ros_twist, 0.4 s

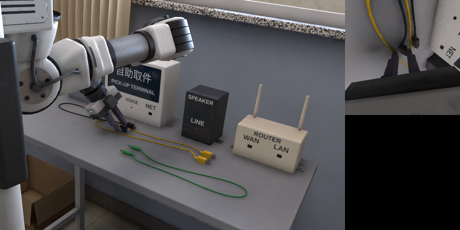R 687 215 27, 45 -36 -82, 89 12 44, 21. Camera -66 -548 531, 74 55 -39, 62 -78 10

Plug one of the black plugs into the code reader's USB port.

twist: {linear: {x: 0.013, y: 0.004, z: -0.005}, angular: {x: 0.02, y: 0.00, z: 0.00}}
gripper: {position: 0.016}
